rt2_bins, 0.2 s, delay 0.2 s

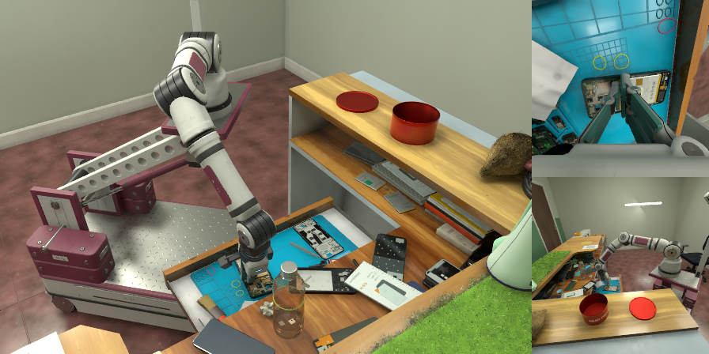R 544 -483 28, -17 26 -95, -52 80 31, 0. Camera 786 -1296 980, -19 78 -60, 98 22 -2

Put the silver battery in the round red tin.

0 128 127 131 134 132 128 255
